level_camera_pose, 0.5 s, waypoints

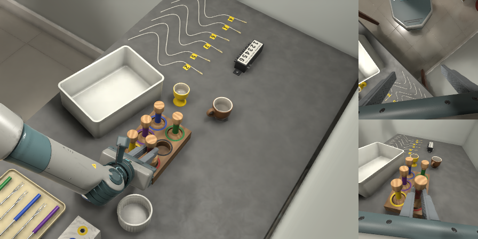R 21 1079 708, 38 56 74, 89 0 -46, 17. L -204 861 1311, 0 100 0, -38 0 92, 128. Camera 1182, 7 80 60, 100 -9 0
R505770427538556574589500454017 L449715578500600500462500592128

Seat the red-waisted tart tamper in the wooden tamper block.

R505775427539554575589500454000 L449715578500600500461500592128
